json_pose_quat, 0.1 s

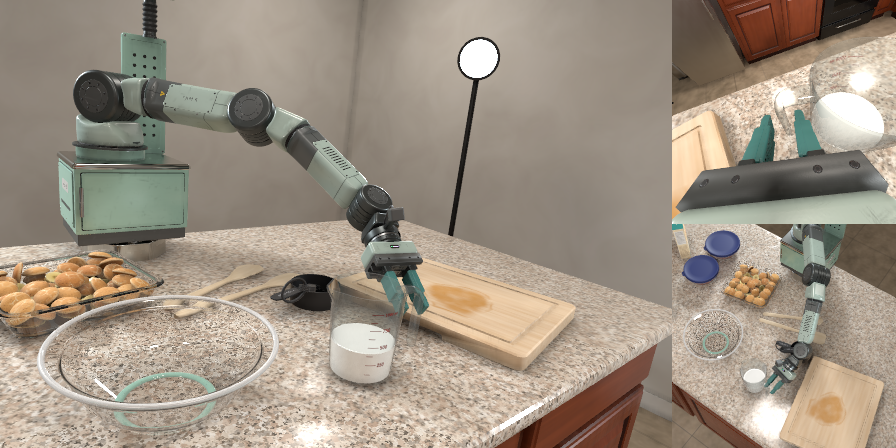R 735 267 96, 80 -20 -56, -24 -97 1, 30. Camera 1212 -310 400, -75 62 -23, 62 78 10
{"arm": {"position": [0.735, 0.267, 0.096], "rotation": [0.059, 0.878, -0.106, 0.463], "gripper": 0.030}}

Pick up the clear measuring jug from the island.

{"arm": {"position": [0.751, 0.264, 0.086], "rotation": [0.058, 0.876, -0.106, 0.466]}}
